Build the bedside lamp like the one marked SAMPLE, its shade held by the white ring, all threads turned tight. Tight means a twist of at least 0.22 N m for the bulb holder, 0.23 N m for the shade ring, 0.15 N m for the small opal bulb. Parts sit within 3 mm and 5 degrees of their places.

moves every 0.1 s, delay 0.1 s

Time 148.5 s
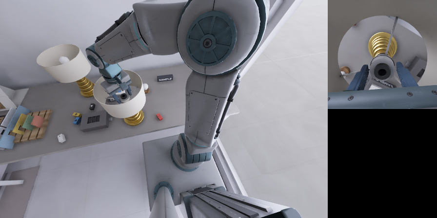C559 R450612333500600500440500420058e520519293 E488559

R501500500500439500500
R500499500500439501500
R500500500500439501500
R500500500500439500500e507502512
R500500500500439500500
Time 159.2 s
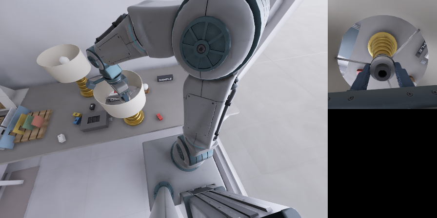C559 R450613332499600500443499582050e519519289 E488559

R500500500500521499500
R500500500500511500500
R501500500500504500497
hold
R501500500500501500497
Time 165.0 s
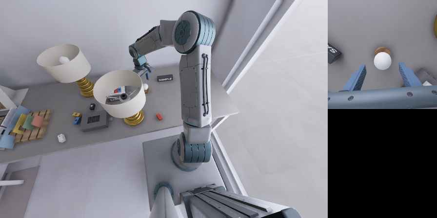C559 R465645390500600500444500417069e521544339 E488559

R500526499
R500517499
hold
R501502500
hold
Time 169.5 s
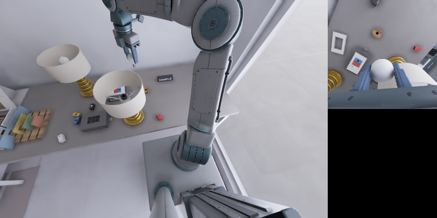C559 R459583372500600500587500451044e532530322 E488559

R492473468499454500500e505498496
R491477466500455500500e506499497
R491482463500455500500e506500499
R490486460499454500500
R490491457499454500500
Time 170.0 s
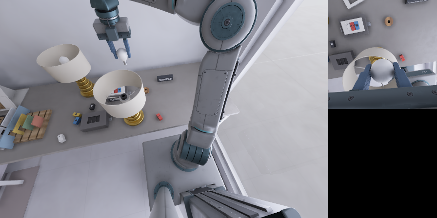C559 R455571354500600500596500530044e535529320 E488559

R490496457499456500500
R491505461500461500500
R492514467500468500500
R495525478499479500500
R498534487499488500500
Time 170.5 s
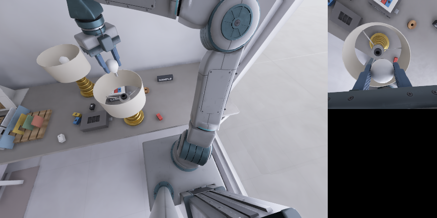C559 R451573334500600501555499583044e537531324 E488559

R499542495
R500543498
R500537500500500501500
R500527500
R500514500
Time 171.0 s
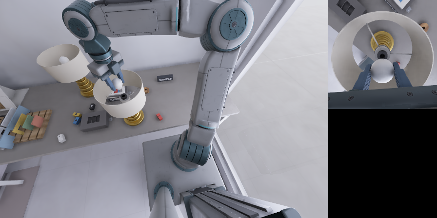C559 R450593332500600500549500587044e539535329 E488559

R500505500
hold
hold
R501504500
R501508500
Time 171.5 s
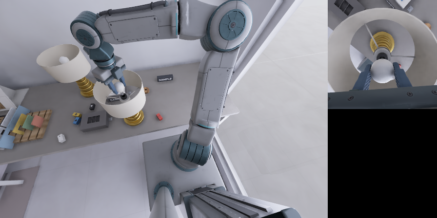C559 R450595332500600500549500587044e539535329 E488559

R501510500
R500509500
R500509500
R500509500
R500506500
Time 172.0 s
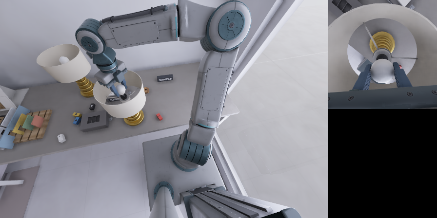C559 R451600332500600500549500587044e539536330 E488559

hold
hold
R500502500500523500500
R500501500500546500500
R501501500500558499500
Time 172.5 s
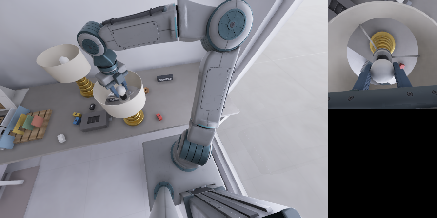C559 R450601332499600500565501576044e538534329 E488559

R501501500500559499500
R501501500500559499500
R501501500500559499500
R501501500500559499500
R502501500501559499500
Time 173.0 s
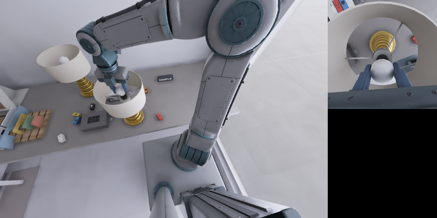C559 R450601332499600499596501472044e532522305 E488559

R502501500501559499500
R502501500500559499500
R502501500500559499500
R502501500500559499500
R502501500500559499500
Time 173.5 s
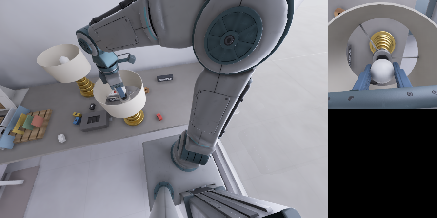C559 R450601332499600500525501403044e525518291 E488559

R502501499499559499500
R502501499499559499500
R502501499500558499500
R502501499500558499500
R502501499500559499500
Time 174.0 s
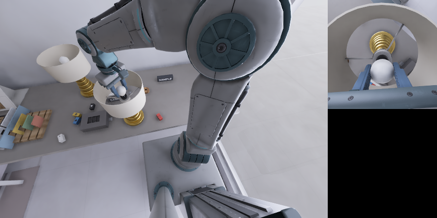C559 R450601332499600500438500422044e523518289 E488559

R502501499500559499500
R502501499500559499500
R502501499500559499500
R502501499500559499500
R502501499500559499500
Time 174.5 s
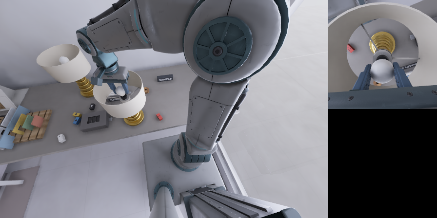C559 R450601333499600500401499514044e522518287 E488559

R501501499500559499500
R501501499500558499500
R501501499500555499500
R501501499500536500500
hold
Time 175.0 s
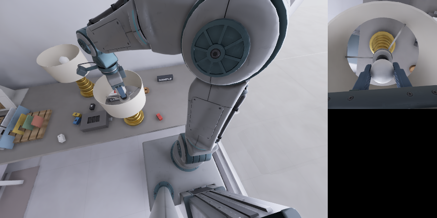C559 R450601332500600500458500591044e522518287 E488559

hold
hold
R501501499500500499511
hold
hold
hold
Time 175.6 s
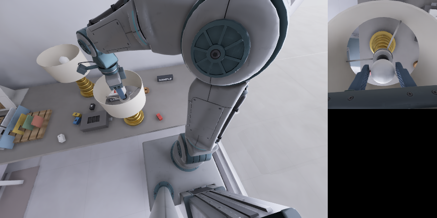C559 R451601332500600500463500593055e521518286 E488559

R500500500499486500500
R500500501499463500500e502500506
R499500501499446501500
R500500501500440501500
R500500500500439500500
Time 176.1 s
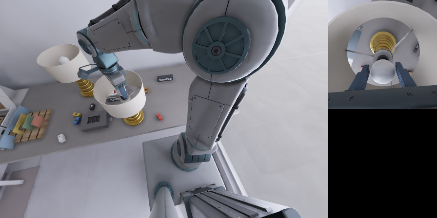C559 R450602332500600499421500561055e522518288 E488559

R500500500500439500500
R500500501500439500500
R500500500500438500500
R500499499499438500500e503501504
R500500500499439500500
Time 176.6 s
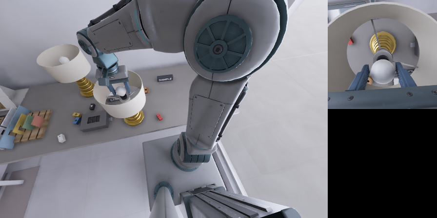C559 R450602333500600500409500458055e523518289 E488559

R501500500499439500500
R500500499500439500500e504500505
R500500500500439501500
R501500501500439501500
R501500500500438500500e506502510
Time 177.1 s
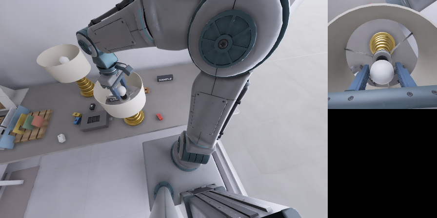C559 R450602332500600500494500400055e525519291 E488559

R500500499500438500500
R500500500499439500500
R500500500500439500500
R500500500500439500500e515508530
R500500500500439500500
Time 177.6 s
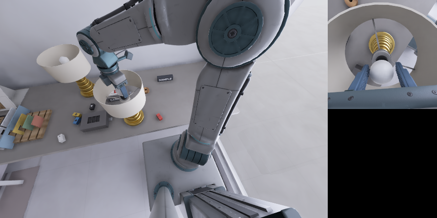C559 R450602332500600500586500449055e530521302 E488559

R500500501500439500500
R500500500500439501500
R500500500499452500500
R501500500500475500500
R499500500500493500497
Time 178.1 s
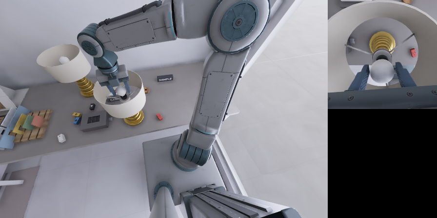C559 R450602332500600500591500541055e536528319 E488559

hold
R500500500500501500497
hold
R500499499500500500497
hold
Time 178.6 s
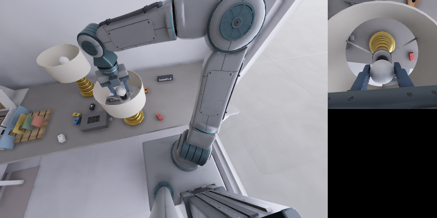C559 R450602332500600500590500543046e536528319 E488559

R500500500500500500497
hold
R501500500500500500497
hold
R501500500500513500500
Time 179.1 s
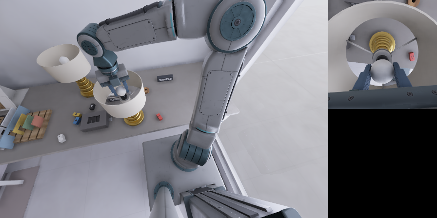C559 R450601332500600500590500543044e537528319 E488559

R501501500500536500500
R501501500500554500500
R501501500500561499500
R501501500500562499500
R501501500500562499500
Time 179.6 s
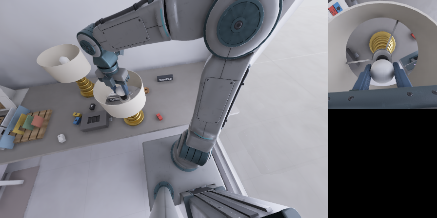C559 R450602332500600500592500460044e530521302 E488559

R501501500500562499500
R501501500500562499500
R502501500500562499500
R502501500500561499500
R502501500500561499500
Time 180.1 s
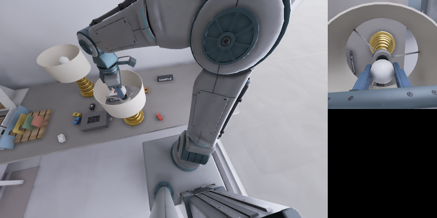C559 R450602332499600500518500402044e525519292 E488559

R501501500500561499500
R501501500500562499500
R501501500500562499500
R501501500500561499500
R501501500500561499500
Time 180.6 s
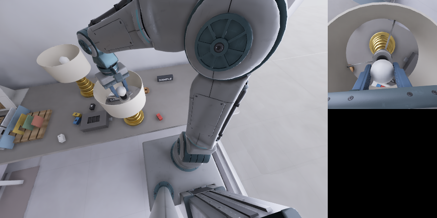C559 R450602332500600500421500439044e523518289 E488559

R501501500501561499500
R501501500501561499500
R501501500501561499500
R501501500500562499500
R501501500500562499500
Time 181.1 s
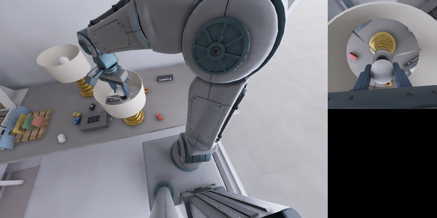C559 R450602333500600500414500550044e522518288 E488559

R501501500500561499500
R501501500500548500500
R501501500500525500500
R501501500500508499500
hold
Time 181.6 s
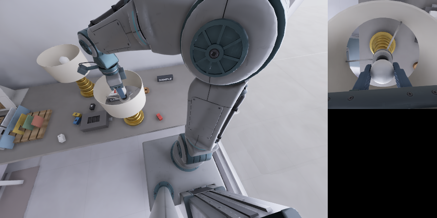C559 R450602333499600500463500593044e521518287 E488559

hold
R500501500500499500500
R500501500500499500511
hold
hold
hold
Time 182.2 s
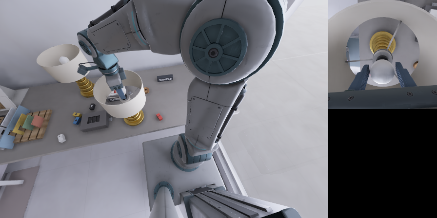C559 R450602332500600500463500593055e521518287 E488559

R500499500500487500500e503500503
R500499501500464500500
R501500501500446500500
R500500500499439500500
R500500500499439500500
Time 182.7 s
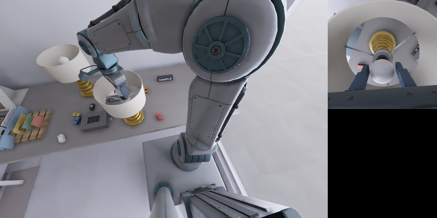C559 R450602333500600500414500552055e522518288 E488559

R500500500499439501500
R500500499500439501500
R500500499500439500500
R500500500500438500500
R501500501499438500500e504501507
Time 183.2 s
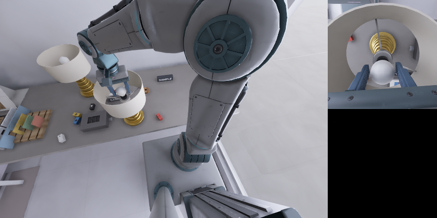C559 R450602332500600500409500458055e522518289 E488559

R501500500499439500500
R500500500500439500500
R500500500500439500500
R500499499500439500500
R501499500499439500500e507502510
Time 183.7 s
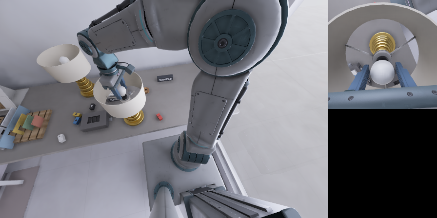C559 R451602333500600500494500400055e524519291 E488559

R500500500500439501500
R500500500500439501500e511504517
R500500499500438500500
R501500500500438500500
R500500501500439500500
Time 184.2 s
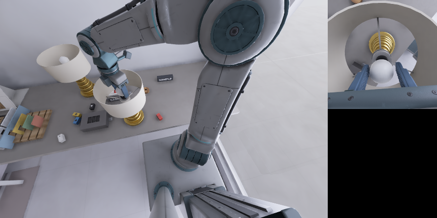C559 R450602332500600500586500449055e529520299 E488559

R500500500500439500500
R500500500499439500500
R500500500499452500500
R500500500500475500500
R500500500501493500497
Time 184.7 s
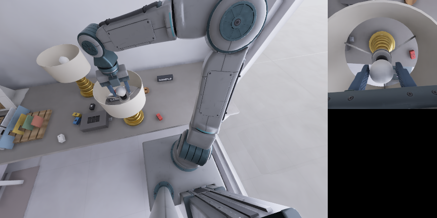C559 R450602332500600499591500541055e536528317 E488559

R500500499500500500500
R500500500500501500497
R500500500500501500497
R500500500500500500497
R500500500500500500497
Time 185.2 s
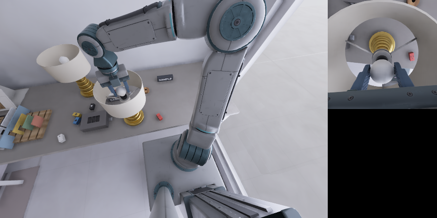C559 R451602332500600500590500543047e536528319 E488559

R500500500500500500497
R500500500500500500497
hold
R501500500500500500497
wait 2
R501500500500513500500
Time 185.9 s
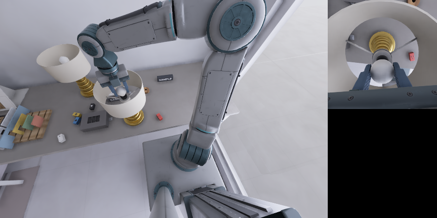C559 R451602332500600500590500543044e536528319 E488559

R501500500500536500500
R501500500500554500500
R501500500500561500500
R501500500500562499500
R501500501500563499500
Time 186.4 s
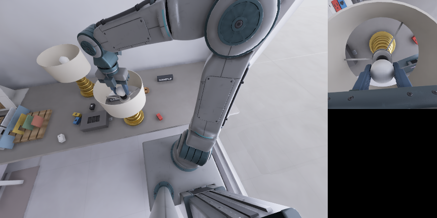C559 R450602332500600500598500481044e532522306 E488559

R501500501500563499500
R502500500501562499500
R502500501500562499500
R502500500500562499500
R502501500500562499500
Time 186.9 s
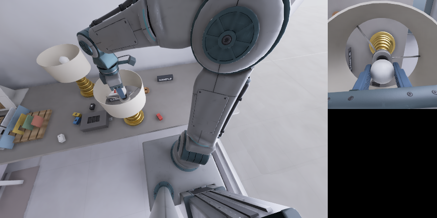C559 R450602332500600500528500404044e525519293 E488559

R502501500500561499500
R501501500500562499500
R501501500501562499500
R501501500501562499500
R501501500501561500500
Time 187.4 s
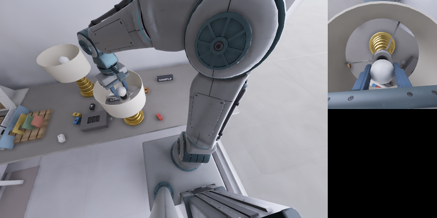C559 R450602332500600500421500438044e522518289 E488559

R501500500500561500500
R501501500500561499500
R501501500500562499500
R501501500501562499500
R501500500501561499500
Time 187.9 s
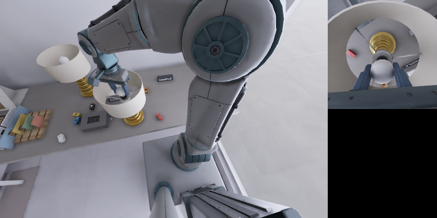C559 R450602333500600500409500541044e521518288 E488559

R500501500500561500500
R500500500500548500500
R500500501500526500500
hold
hold
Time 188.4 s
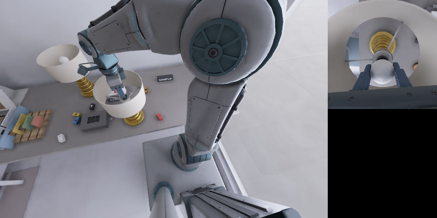C559 R450602333500600500462500592044e521518287 E488559

hold
R500500500500500500510
hold
hold
R500500500
R500500500500486500500e502500504
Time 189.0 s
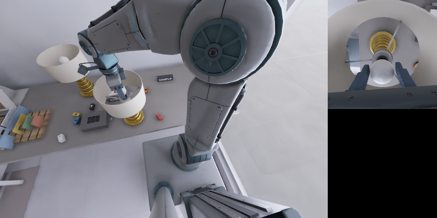C559 R450602333500600500463500593054e521518287 E488559

R500500501500464500500
R501500501500446500500
R500500500500440500500
R500500499499439500500
R500500500499439500500
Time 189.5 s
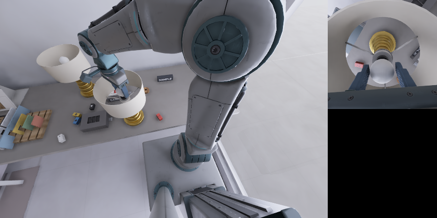C559 R450603333500600500414500552054e522518288 E488559

R500500500499438501500
R500500499500438501500
R501500500500439500500
R501500500500439500500e504501506
R500500500499439500500
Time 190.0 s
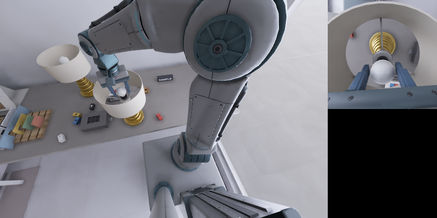C559 R450603333500600500420500440054e523518290 E488559

R501500500500439500500
R500499500500438500500
R500499499500438500500
R500500500499439500500
R500500500500439500500e508502512
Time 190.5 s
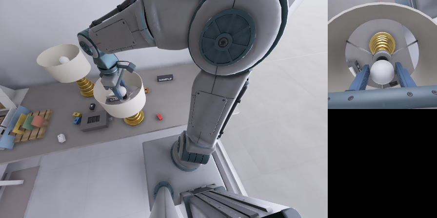C559 R450602332500600500506500400054e524519292 E488559

R500500500500439501500
R501500500500439500500
R501500500500439500500
R500500500499439500500e517511535
R500500500499439500500
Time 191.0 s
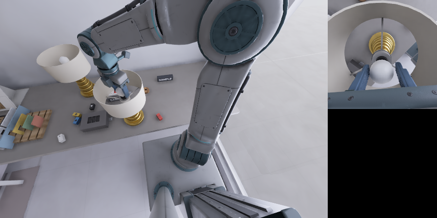C559 R451603332500600500595500468054e531522304 E488559

R500500500500439500500
R499500500500452501500
R500500500500475500500
R500500500500493500497
hold
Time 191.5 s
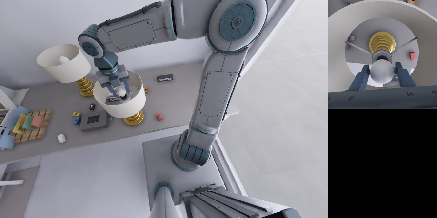C559 R450602332500600500590500543054e536528317 E488559

hold
R501500500500500500497
hold
R500500500500500500497
hold
